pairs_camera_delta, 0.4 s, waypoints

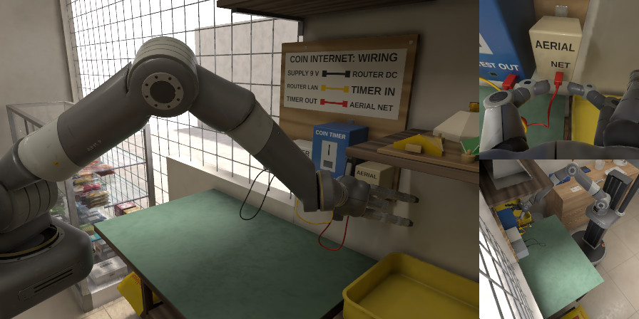R 346 108 916, 65 14 75, 72 19 -66, 29, tips 0 -28 159, 30 124 157, 0 24 160, -30 125 157. Camera 1384, 0 -96 -27

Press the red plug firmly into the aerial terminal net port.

position x=-15 y=-6 z=-18 grip=-3 thumb thumb_x=+0 thumb_y=+1 thumb_z=+0 index index_x=+0 index_y=+1 index_z=-1 middle middle_x=+0 middle_y=-1 middle_z=-1 ring ring_x=+0 ring_y=+0 ring_z=+0
